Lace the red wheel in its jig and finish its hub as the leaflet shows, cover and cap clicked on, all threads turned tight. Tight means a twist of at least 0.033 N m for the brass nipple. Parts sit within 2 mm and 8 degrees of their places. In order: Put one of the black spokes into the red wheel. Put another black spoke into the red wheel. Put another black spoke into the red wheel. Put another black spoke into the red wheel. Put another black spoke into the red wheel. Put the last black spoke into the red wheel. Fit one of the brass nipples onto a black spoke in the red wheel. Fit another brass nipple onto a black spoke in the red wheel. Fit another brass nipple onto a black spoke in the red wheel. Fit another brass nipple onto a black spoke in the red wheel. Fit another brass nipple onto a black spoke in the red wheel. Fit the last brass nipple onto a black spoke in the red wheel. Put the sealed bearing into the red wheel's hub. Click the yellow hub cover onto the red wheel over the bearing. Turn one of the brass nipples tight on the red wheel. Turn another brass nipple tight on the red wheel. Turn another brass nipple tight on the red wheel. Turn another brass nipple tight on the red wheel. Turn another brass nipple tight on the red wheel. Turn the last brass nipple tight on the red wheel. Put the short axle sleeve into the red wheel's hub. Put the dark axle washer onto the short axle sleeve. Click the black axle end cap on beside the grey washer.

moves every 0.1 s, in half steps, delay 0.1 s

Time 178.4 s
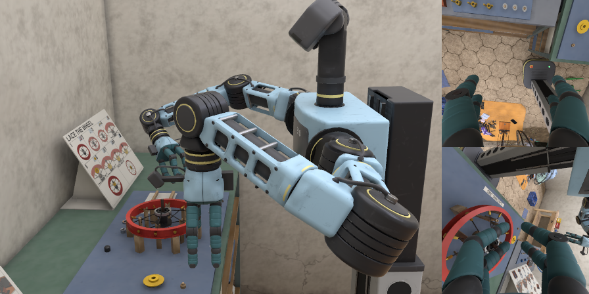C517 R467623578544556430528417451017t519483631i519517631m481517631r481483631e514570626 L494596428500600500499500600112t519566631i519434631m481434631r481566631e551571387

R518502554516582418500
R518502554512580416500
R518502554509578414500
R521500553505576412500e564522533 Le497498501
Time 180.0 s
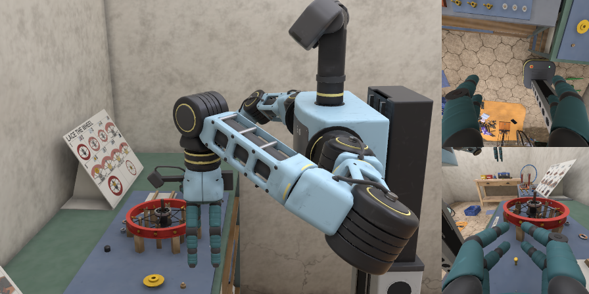C517 R474647603493520402400501507017t519483631i519517631m481517631r481483631e532585636 L494596428500600500499500600112t519566631i519434631m481434631r481566631e551571387

R503526499
R501514498
hold
hold
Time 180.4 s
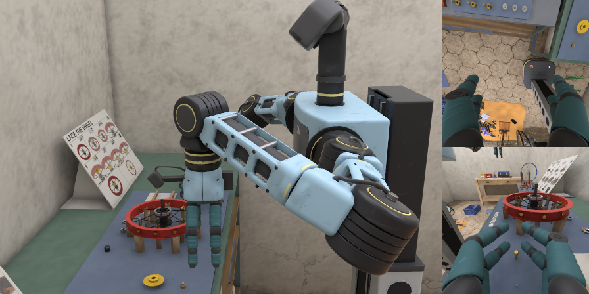C517 R474652603493520402400500507017t519483631i519517631m481517631r481483631e529588634 L494596428500600500499500600112t519566631i519434631m481434631r481566631e551571387

hold
hold
hold
R501498498
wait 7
R501508498
R502516497
R501522498
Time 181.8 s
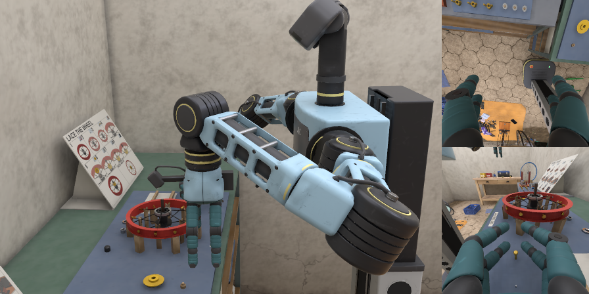C517 R474652602493521402400500507017t519483631i519517631m481517631r481483631e529588634 L494596428500600500499500600112t519566631i519434631m481434631r481566631e551571387

R501520498
R503516499502500501500
R503512499
hold
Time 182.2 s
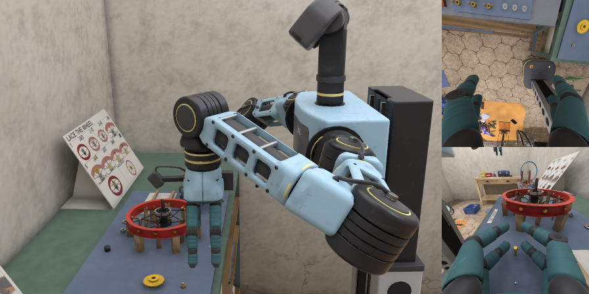C517 R474656602493521402400500507017t519483631i519517631m481517631r481483631e527591632 L494596428500600500499500600112t519566631i519434631m481434631r481566631e551571387

hold
hold
Rt500504500i500495500m500495500r500505500
hold
Rt500504500i500495500m500495500
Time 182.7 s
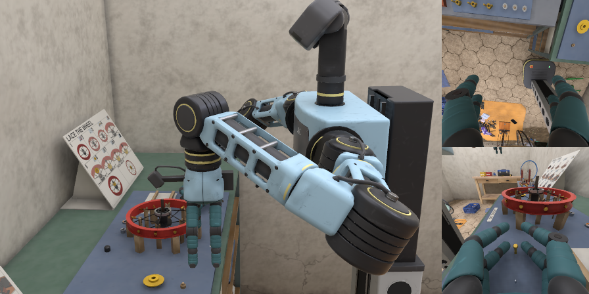C517 R474657602493521403400500507016t519484631i519516631m481516631r481484631e527591632 L494596428500600500499500600112t519566631i519434631m481434631r481566631e551571387

Rt500504500i500495500m500495500r500505500
Rt500504500i500495500m500495500r500505500
Rt500504500i500495500m500495500r500505500
Rt500504501i500495500m500500499r500499500
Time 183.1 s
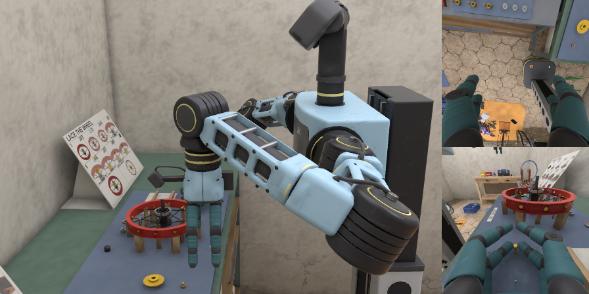C517 R474657602493521403400500507003t519490631i519509631m481511632r481489632e527591632 L494596428500600500499500600112t519566631i519434631m481434631r481566631e551571387

Rt500504500i500496500m500500499r500499499
Ri500499500m500497499r500503499
Rt500501499i500498499m500494499r500506499
Rt500500499r500506499
